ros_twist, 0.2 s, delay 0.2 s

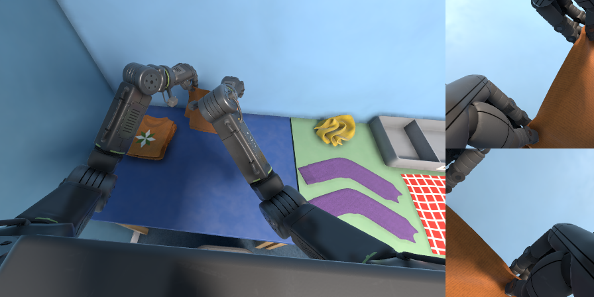R 595 24 1078, 42 -14 -90, 90 -11 43, 1, tips 11 30 104, 18 44 106, 2 44 107, -10 38 102, -23 40 92. L 635 151 1078, 41 -14 -90, -68 61 -40, 0, tips 17 -31 105, 18 -44 106, 4 -42 106, -11 -38 102, -23 -40 92. Base. Head 4 57. Camera 127 13 1496, 53 4 -84, 8 -100 0

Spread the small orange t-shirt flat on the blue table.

right_twist: {linear: {x: -0.003, y: -0.004, z: 0.002}, angular: {x: 0.00, y: 0.00, z: 0.00}}
right_gripper: {position: 0.000}
right_thumb: {thumb_x: 0.000, thumb_y: 0.000, thumb_z: 0.000}
right_index: {index_x: 0.000, index_y: 0.000, index_z: 0.000}
right_middle: {middle_x: 0.000, middle_y: 0.000, middle_z: 0.000}
right_ring: {ring_x: 0.000, ring_y: 0.000, ring_z: 0.000}
right_little: {little_x: 0.000, little_y: 0.000, little_z: 0.000}
left_twist: {linear: {x: -0.003, y: -0.004, z: 0.002}, angular: {x: 0.00, y: 0.00, z: 0.00}}
left_gripper: {position: 0.000}
left_thumb: {thumb_x: 0.000, thumb_y: 0.000, thumb_z: 0.000}
left_index: {index_x: 0.000, index_y: 0.000, index_z: 0.000}
left_middle: {middle_x: 0.000, middle_y: 0.000, middle_z: 0.000}
left_ring: {ring_x: 0.000, ring_y: 0.000, ring_z: 0.000}
left_little: {little_x: 0.000, little_y: 0.000, little_z: 0.000}
cmd_vel: {linear: {x: 0.000, y: -0.002}, angular: {z: 0.00}}
head: {pan: 0.00, tilt: 0.00}
